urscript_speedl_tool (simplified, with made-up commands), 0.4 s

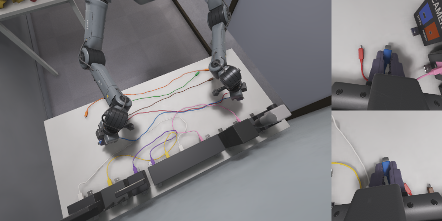R -279 711 107, -51 82 -27, -46 1 89, 15. L 398 720 340, 57 82 -3, -5 0 -100, 15. Base. Camera 794, 1 94 34, 100 -2 0

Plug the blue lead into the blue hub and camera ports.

right: speedl(in_tool([-0.222, -0.005, -0.163, 0.58, 0.00, -0.84]), a=5)
right: rq_move(255)
left: speedl(in_tool([0.060, 0.009, 0.014, -0.42, 0.00, 0.62]), a=5)
left: rq_move(255)
set_base([0.000, 0.000, 0.000])
